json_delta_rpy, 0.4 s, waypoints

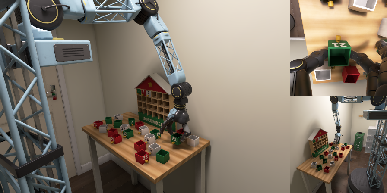R 554 -289 75, 3 13 -99, 24 96 14, 46, tips 0 -36 176, 30 95 176, 0 34 178, -30 104 172. Camera -295 -697 562, 78 57 -25, 57 -82 -7

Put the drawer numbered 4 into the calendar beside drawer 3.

{"arm": {"position": {"x": -0.8, "y": -0.1, "z": -35.2}, "rotation": {"roll": -0.2, "pitch": -0.1, "yaw": -0.2}, "grip": 0.21, "thumb": {"thumb_x": 0.0, "thumb_y": 5.7, "thumb_z": -1.0}, "index": {"index_x": 0.0, "index_y": -0.3, "index_z": -0.1}, "middle": {"middle_x": 0.0, "middle_y": -8.3, "middle_z": -1.7}, "ring": {"ring_x": 0.0, "ring_y": -9.1, "ring_z": 4.2}}}
